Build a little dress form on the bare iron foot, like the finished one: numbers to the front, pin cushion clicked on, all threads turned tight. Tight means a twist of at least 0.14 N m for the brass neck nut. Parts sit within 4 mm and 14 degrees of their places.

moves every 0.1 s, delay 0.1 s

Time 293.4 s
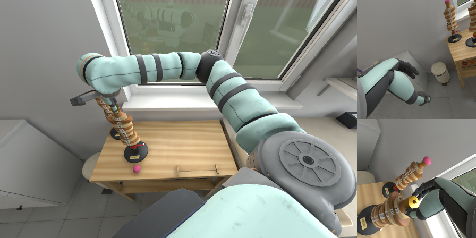C548 R442581334501600499439501579031t513518605i518561605m504562605e527544340 L369570204517598511554500416051t512493604i518429605m503429605e413566132 E467545

R502499500500445501500
R501498500500445501500e508527500
R501498500499446500500
R501499500499446500500
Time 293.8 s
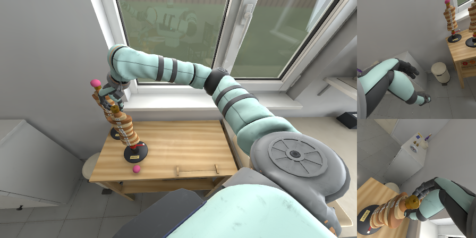C548 R442581334501600500400500509034t513516605i518563605m504563605e535556341 L368570204517598511554500416051t512493604i518429605m503429605e412566132 E467545

R502498500500446501500t500504500i500498500m500497500
R502499499500450501500t500506500i500495500m500495500
R501498499500455501500
R501498499500465500500t500504500i500495500m500495500
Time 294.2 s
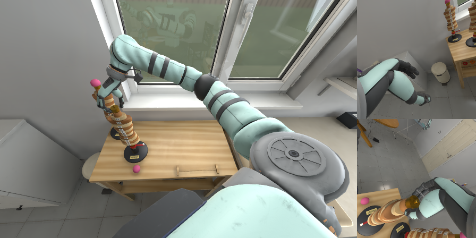C548 R442581334500600500424500435029t513519605i518561605m504561605e526559338 L369570204517598511554500416051t512493604i518429605m503429605e413566132 E467545

R502498499501476500500i499499500m500499500
R502498500501486500500t500507498i499497499m500499499
R502499500t500511497i499494499m500498499
R502499500500506500500t500511497i500493498m500497499
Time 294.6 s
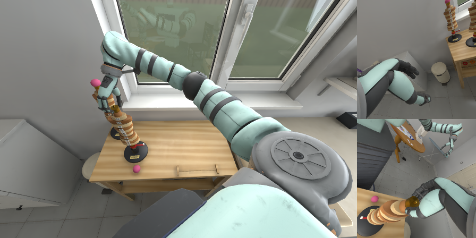C548 R442580334500600500456500410024t514521605i518558605m504558605e517556336 L369570204517598511554500416051t512493604i518429605m503429605e413566132 E467545

R502498499500518500500t499511497i500492498m500495499
R502498499500531500500t499508498i500494499m500496499
R502499500500541500500t500509498e530511508
R502499500500549500500t501510498i500494499m500495499
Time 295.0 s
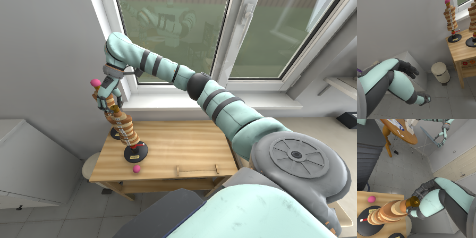C548 R442581333501600500434500425022t512523604i518557605m503558605e523558338 L369570204517598511554500416051t512493604i518429605m503429605e413566132 E467545

R501499500501554500500t502512497i500493498
R501499499500555501500t502513497e522489506
R501499499500555501500i499493498
R501499500500555500500t502512497
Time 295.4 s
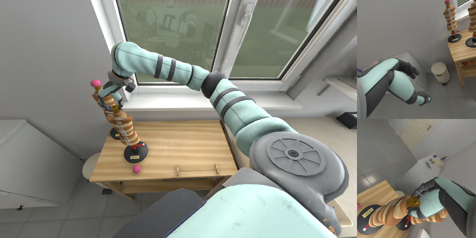C548 R442581334501600500400501493022t512523604i518556605m503558605e535557341 L368570204517598511554500416051t512493604i518429605m503429605e412566132 E467545

R501499500500556500500i499494498e485474498
R501499500500556501500
R501499500500555501500t503511497
R501498500500552500500
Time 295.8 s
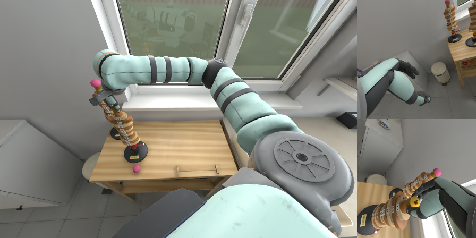C548 R442581334500600500428500570022t512523604i518557605m503558605e530546340 L368570204517598511554500416051t512493604i518429605m503429605e413566133 E467545

R501498500500546500500t503512497
R501498500500536500500m500495498
R502498500500525500500t502512497
R502498500500513500500t501508498i500496499m501496498
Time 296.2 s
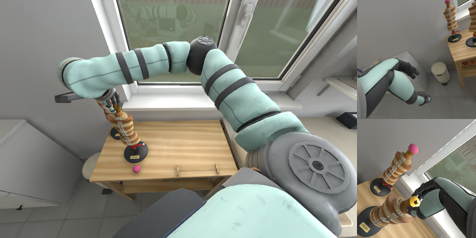C548 R442581334500600500488500599022t513523604i518557605m503558605e516531334 L369570204517598511554500416051t512493604i518429605m503429605e413566133 E467545

Rm501497499
hold
hold
hold
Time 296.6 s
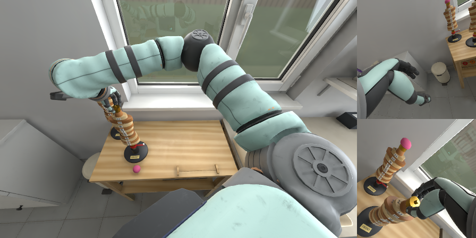C548 R442581334500600500500500600022t513522604i518557605m504558605e514529332 L369570204517598511554500416051t512493604i518429605m503429605e413566132 E467545

R502498499500498500500t501505499i499497500m500498499
R502498499500495500500t500501500i500499500m500499500
R502499500500489500500t500499500i500501500m500501500
R502499500500481500500t500498500i500501500m500502500
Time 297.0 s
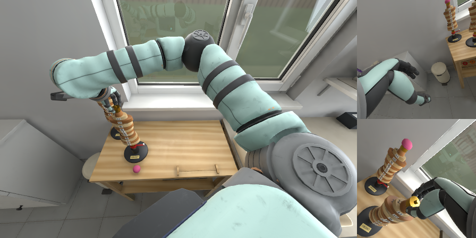C548 R442581334500600500494500600024t513521605i518558605m504558605e516530333 L369570204517598511554500416051t512493604i518429605m503429605e413566133 E467545

R502499500500470500500t500498500i500502500m500503500
R502499499500461500500t499498500i500503500m500503500
R502499500500453501500t499497500i500504500m500503500
R502499500500448501500i500502500e532540511
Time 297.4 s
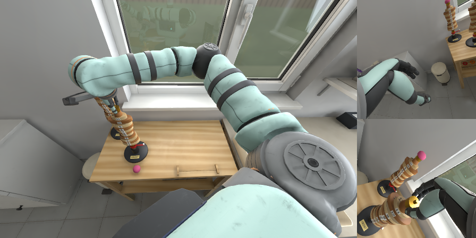C548 R442581334501600500455500589028t513519605i518560605m504561605e524539338 L369570204517598511554500416051t512493604i518429605m503429605e413566133 E467545

R502499499500447500500t500497500
R502499499500447500500
R502499500499446500500i500501500
R501499500499446500500e496522498
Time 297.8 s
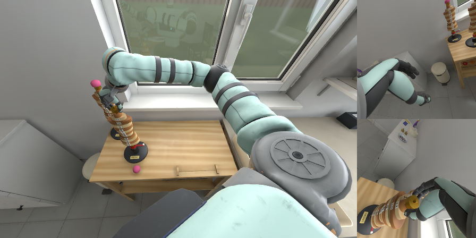C548 R442581334501600501405501530033t513516605i518562605m504563605e535553341 L368570204517598511554500416051t512493604i518429605m503429605e412567132 E467545

R501498500500447501500
R502498500500447501500t500503500i499497500m500497500
R502498500500450501500t500505500i499495500m500495500
R501498499500456501500t500505500m500495500
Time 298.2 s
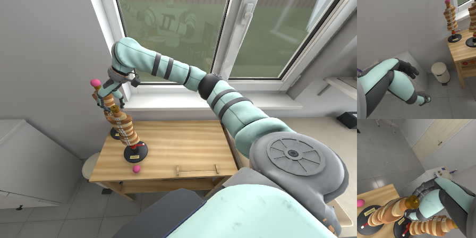C548 R442581334501600500413500452033t513516605i518562605m504563605e530559340 L368570204517598511554500416051t512493604i518429605m503429605e413566132 E467545

R501498499500466500500t500505500i500501500m500495500
R502499499501476500500t500503499i500498499m500499499
R502499499501486500500t500508498i500494499m500498499
Rt500510497i500492498
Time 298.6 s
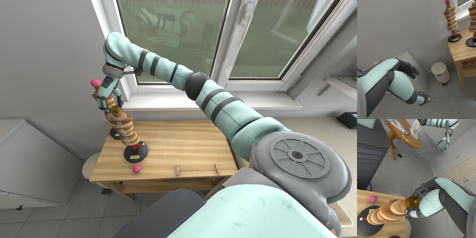C548 R442581334500600500450500414025t513521605i517560605m504558605e519557336 L369570204517598511554500416051t512493604i518429605m503429605e413566132 E467545

R502498500500506500500t500507498i500495499
R502498500500518500500t500507498i500494499m500497499
R502498499500531500500
R502498499500541500500t501508498
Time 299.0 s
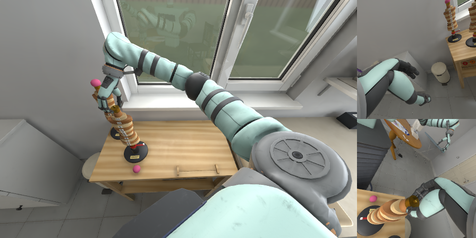C548 R442581334500600500443500418023t512522604i518558605m504557605e521557337 L369570204517598511554500416051t512493604i518429605m503429605e413566132 E467545

R502498500500549500500t502510498i499493498e531504508
R502499500500554500500t503511497i499492498m500497499
R501498499500555501500t503512497m500496499
R501498499500555501500e510480503
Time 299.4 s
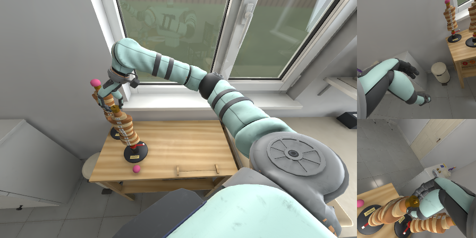C548 R442581334501600500403501475022t512523604i518558605m503557604e533558340 L369570204517598511554500416051t512493604i518429605m503429605e413566132 E467545

R501499499500556501500
R500498499500556500500
R500498499500555500500
R501499500500555501500
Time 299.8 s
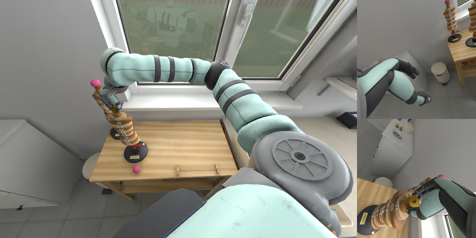C548 R442581334501600500417501555022t512523604i517558605m503556605e532547341 L368570204517598511554500416051t512493604i518429605m503429605e412566132 E467545

R501498501500552501500
R501498501500546500500
R502498500500536499500
R502498500500525499500
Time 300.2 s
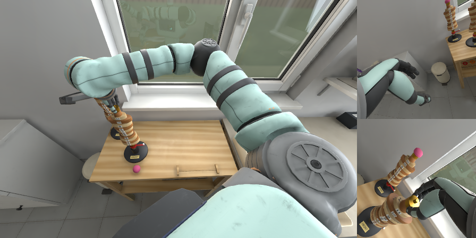C548 R442581334499600500479500598022t513523604i517558605m503556605e519532335 L369570204517598511554500416051t512493604i518429605m503429605e413566133 E467545

R502498500500513500500
hold
R502498500500501500500
hold
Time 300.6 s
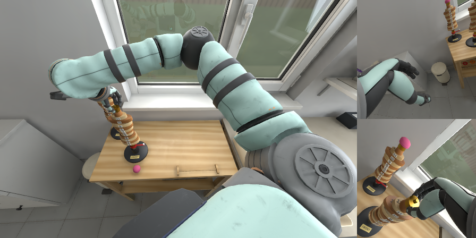C548 R442581334500600500502500600022t513523604i517558605m503556605e514527331 L369570204517598511554500416051t512493604i518429605m503429605e413566133 E467545

hold
R501498499500498500500t501507499i500495499m500498500e501505502
R502498499500495500500t500501500i500499500m500499500
R502498500500488500500t500499500i500501500m500501500
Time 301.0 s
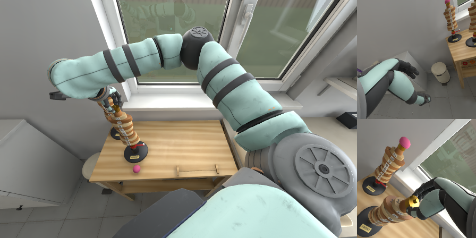C548 R442581334500600500501500600022t513522604i518558605m503556605e513528331 L369570204517598511554500416051t512493604i518429605m503429605e413566132 E467545

R502499500500481500500t500499500i500502500m500502500
R502499499500470500500t500498500i500502500m500503500
R502499499500459501500t500498500i500503500m500503500
R502499500499451501500t500497500i500503500m500503500
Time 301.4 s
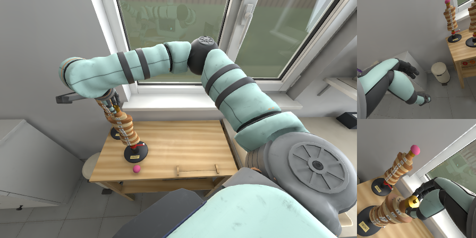C548 R442581334501600500472500596026t513520604i518560605m503558605e520534336 L369570204517598511554500416051t512493604i518429605m503429605e413566133 E467545

R502499500499447500500i500502500m500503500
R502499500500446500500i499500500
R502499499500445501500t500498500i500499500
R502499499500445501500i501500500m500501500e508529500
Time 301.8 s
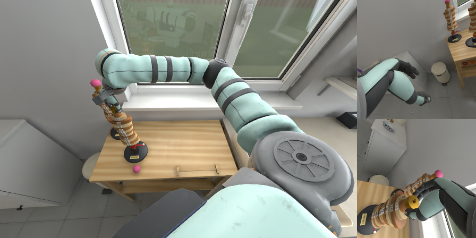C548 R442581334501600500413501548032t513518604i517563605m503562605e533549341 L369570204517598511554500416051t512493604i518429605m503429605e412566132 E467545

R501498500499445501500i501501500
R501499500499445500500i500501500
R501499500500446500500t500503500i500497500m500498500
R501498499500449501500t500505500i500495500m500495500
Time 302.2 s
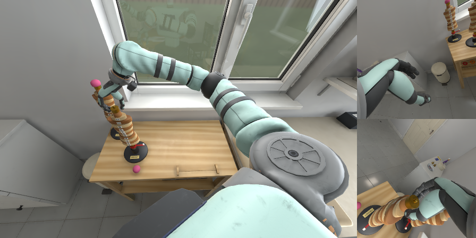C548 R442581334501600500405501468034t513516604i518563605m503563605e532559340 L368570204517598511554500416051t512493604i518429605m503429605e412566132 E467545

R502498499500454501500
R502498499500465501500t500504500i500495500m500495500
R502498499500476500500t500501500i500499500m501500500
R502498500501485500500t500506499i500496499m500499500
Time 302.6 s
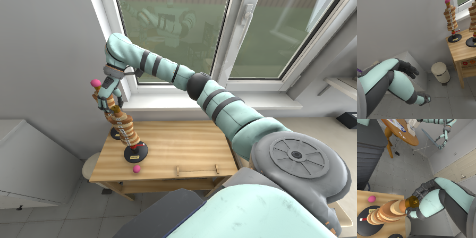C548 R442581334500600499446499416025t513520604i518559605m503558605e520557337 L369570204517598511554500416051t512493604i518429605m503429605e413566132 E467545

R502499500t501511497i499493498m500498499
R502499499500506500500t501512497i499491498m500497499
R502498499500518500500t500513497i500490498m500495499
R502498500500531499500
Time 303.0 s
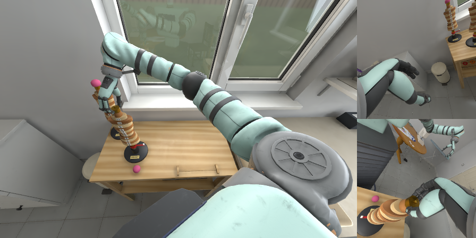C548 R442581334500600500455500411023t513522604i517558605m503557605e517556336 L369570204517598511554500416051t512493604i518429605m503429605e413566132 E467545

R502499500500542500500t501512497
R502499500500549500500t503512497e534506509
R502499499500554500500
R501499499500555500500t504510498i499492498m500497499
